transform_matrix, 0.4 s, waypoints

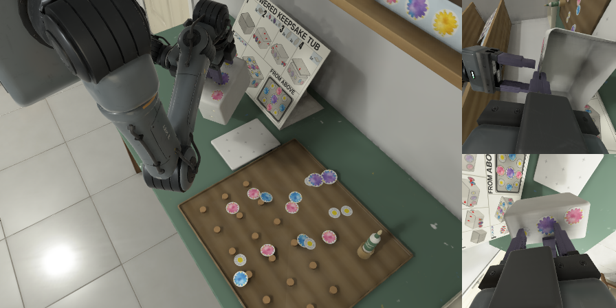R 408 -33 246, 25 13 -96, -89 -36 -28, 58. L 385 -2 221, 35 -94 -5, 25 14 -96, 2. Base. Camera -89 -654 923, 38 45 -81, 76 -66 -1
right matrix: 0.386 -0.889 0.246 0.408 -0.922 -0.363 0.135 -0.033 -0.031 -0.279 -0.960 0.246; gripper: 0.058
left matrix: -0.904 0.247 0.350 0.385 -0.324 0.139 -0.936 -0.002 -0.280 -0.959 -0.045 0.221; gripper: 0.002
base: 0.000 0.000 0.000

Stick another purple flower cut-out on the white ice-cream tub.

right matrix: 0.525 -0.779 0.343 0.448 -0.824 -0.566 -0.025 -0.170 0.213 -0.270 -0.939 0.223
left matrix: -0.913 0.212 0.348 0.387 -0.328 0.125 -0.937 -0.001 -0.242 -0.969 -0.045 0.221; gripper: 0.000
